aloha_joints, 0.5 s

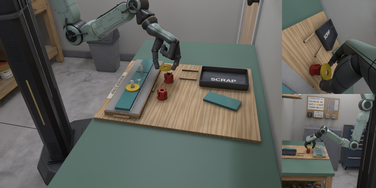R joints 28 5 115 -20 -77 -16, 502 -314 82, -18 -43 -88, 92 -40 1, 29, tips 20 23 149, 20 88 150, 8 53 77, -13 50 68. Torso joints 688. Camera 328 -1161 555, 6 82 -57, 99 -13 -7
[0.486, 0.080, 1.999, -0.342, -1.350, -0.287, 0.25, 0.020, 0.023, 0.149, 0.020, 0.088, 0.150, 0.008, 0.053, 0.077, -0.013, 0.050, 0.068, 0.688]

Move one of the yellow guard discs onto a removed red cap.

[0.485, 0.098, 1.943, -0.342, -1.306, -0.273, 0.12, 0.020, 0.033, 0.148, 0.021, 0.080, 0.149, 0.008, 0.053, 0.076, -0.013, 0.052, 0.068, 0.688]
